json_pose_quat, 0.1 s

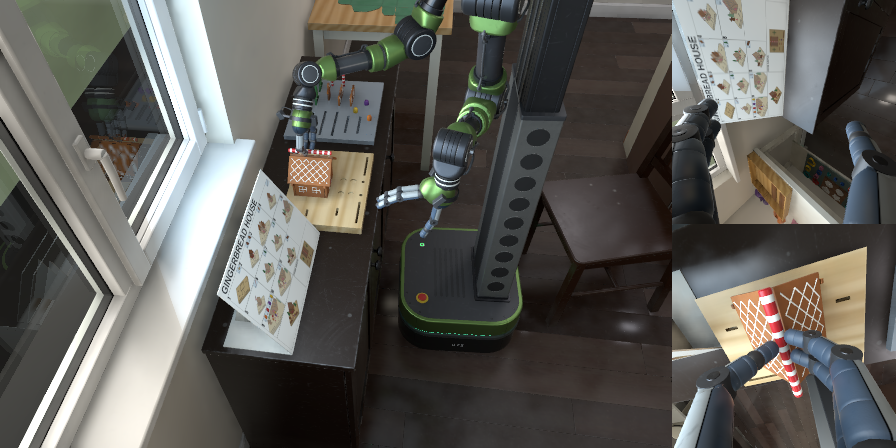R 552 83 985, -2 1 -100, -23 -97 0, 8, tips 0 -14 144, 12 9 146, -12 14 146. L 250 450 1099, 68 10 -73, -74 8 -67, 126, tips 0 75 145, 12 -74 147, -12 -74 147. Base. Camera 272 1378 2161, 10 -64 -76, -99 -10 -5
{"right": {"position": [0.552, 0.083, 0.985], "rotation": [0.001, -0.993, 0.116, 0.010], "gripper": 0.008, "thumb": [0.000, -0.014, 0.144], "index": [0.012, 0.009, 0.146], "middle": [-0.012, 0.014, 0.146]}, "left": {"position": [0.250, 0.450, 1.099], "rotation": [0.298, -0.642, 0.673, -0.213], "gripper": 0.126, "thumb": [0.000, 0.075, 0.145], "index": [0.012, -0.074, 0.147], "middle": [-0.012, -0.074, 0.147]}, "base": [0.000, 0.000, 0.000]}

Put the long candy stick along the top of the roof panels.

{"right": {"position": [0.552, 0.083, 0.977], "rotation": [-0.002, -0.993, 0.116, 0.013], "gripper": 0.000, "thumb": [0.000, -0.011, 0.143], "index": [0.012, 0.004, 0.145], "middle": [-0.012, 0.012, 0.145]}, "left": {"position": [0.250, 0.450, 1.098], "rotation": [0.299, -0.642, 0.673, -0.213]}}
